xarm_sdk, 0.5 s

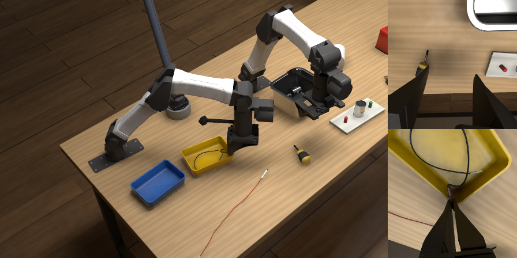R 331 7 61, 4 -3 -100, -75 65 -5, 6. L 396 297 132, 2 1 -100, 11 99 2, 75. Camera 1189 -595 1206, -62 34 -70, 54 84 -7
right.set_servo_cartesian([331.5, 7.2, 61.2, -177.1, 0.2, -130.9])
right.set_gripper_position(67)
left.set_servo_cartesian([396.5, 296.8, 131.6, 179.0, 1.0, 173.7])
left.set_gripper_position(850)

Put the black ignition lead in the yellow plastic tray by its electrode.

right.set_servo_cartesian([294.6, -20.8, 49.7, -177.1, 0.2, -131.4])
right.set_gripper_position(39)
left.set_servo_cartesian([396.5, 296.5, 131.6, 179.0, 1.0, 173.7])
